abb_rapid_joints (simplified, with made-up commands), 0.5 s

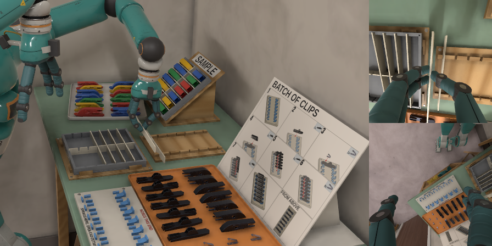R joints 130 88 -62 114 124 -112 -26, 382 -255 1113, 0 0 -100, 0 100 0, 126, tips 0 -75 146, 12 74 147, -12 74 147. L joints 121 78 -97 112 -74 75 87, 463 233 867, -8 -4 -100, 85 52 -9, 0, tips 0 7 144, 12 -7 146, -12 -7 146. Torso joints 390. Base. Camera 881 -1247 1545, -18 90 -40, 98 21 5
T_ROB_R: MoveAbsJ [130.2,87.9,-61.6,113.7,124.5,-112.3,-25.5], v10, fine, tool0;
T_ROB_R: g_MoveTo 126.1;
T_ROB_R: Set_thumb [0.0,-74.9,145.6];
T_ROB_R: Set_index [11.5,73.7,146.7];
T_ROB_R: Set_middle [-11.5,73.6,146.7];
T_ROB_L: MoveAbsJ [120.7,78.5,-96.8,111.7,-74.0,75.4,86.5], v10, fine, tool0;
T_ROB_L: g_MoveTo 0.0;
T_ROB_L: Set_thumb [0.0,6.9,144.3];
T_ROB_L: Set_index [11.5,-6.7,146.2];
T_ROB_L: Set_middle [-11.5,-6.8,145.9];
Set_torso [389.5];
Set_base [0.0,0.0,0.0];

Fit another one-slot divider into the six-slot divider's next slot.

T_ROB_R: Set_index [11.5,73.6,146.8];
T_ROB_L: MoveAbsJ [124.8,74.7,-96.1,133.8,-76.3,72.5,112.9], v300, fine, tool0;
T_ROB_L: Set_thumb [0.0,-19.6,127.2];
T_ROB_L: Set_index [11.5,15.1,134.5];
T_ROB_L: Set_middle [-11.5,14.1,135.2];
Set_base [-0.1,0.1,0.0];
